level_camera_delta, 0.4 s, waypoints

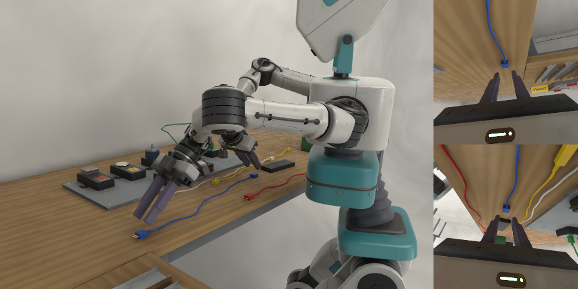R 144 421 1347, 45 71 54, -77 0 63, 35. L -171 420 884, -49 71 -50, 71 0 -70, 35. Base. Camera 474, 1 25 97, 100 -3 0

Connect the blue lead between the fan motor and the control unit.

R500537498500501500500 L501538501500502501500 B500500500
